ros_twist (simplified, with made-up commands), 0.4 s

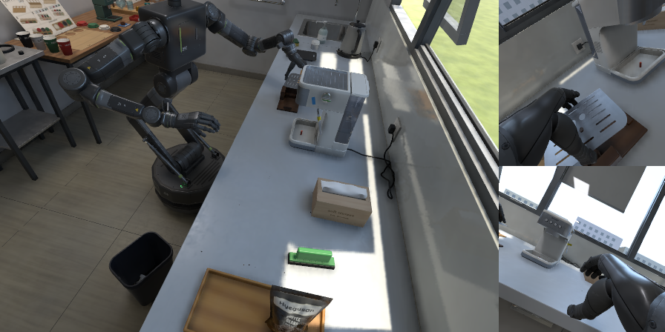R 421 -331 918, 59 43 -68, 68 18 71, 70, tips 15 4 125, 21 90 125, 4 89 125, -12 89 121, -27 90 109. L 551 274 928, 8 -20 -98, -100 0 -8, 96, tips 9 12 121, 22 -117 119, 4 -102 127, -13 -99 123, -31 -111 98. Base. Camera 962 -1074 1583, -31 66 -68, 87 48 7

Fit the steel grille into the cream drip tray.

right_twist: {linear: {x: 0.000, y: -0.001, z: 0.000}, angular: {x: 0.00, y: 0.00, z: 0.00}}
right_gripper: {position: 0.070}
right_thumb: {thumb_x: 0.000, thumb_y: 0.000, thumb_z: 0.000}
right_index: {index_x: 0.000, index_y: 0.000, index_z: 0.000}
right_middle: {middle_x: 0.000, middle_y: 0.000, middle_z: 0.000}
right_ring: {ring_x: 0.000, ring_y: 0.000, ring_z: 0.000}
right_little: {little_x: 0.000, little_y: 0.000, little_z: 0.000}
left_twist: {linear: {x: 0.014, y: -0.239, z: -0.001}, angular: {x: 0.01, y: 0.00, z: -0.04}}
left_gripper: {position: 0.091}
left_thumb: {thumb_x: 0.000, thumb_y: 0.000, thumb_z: 0.000}
left_index: {index_x: 0.000, index_y: 0.000, index_z: 0.000}
left_middle: {middle_x: 0.000, middle_y: 0.000, middle_z: 0.000}
left_ring: {ring_x: 0.000, ring_y: 0.000, ring_z: 0.000}
left_little: {little_x: 0.000, little_y: 0.000, little_z: 0.000}
cmd_vel: {linear: {x: 0.000, y: 0.000}, angular: {z: 0.000}}
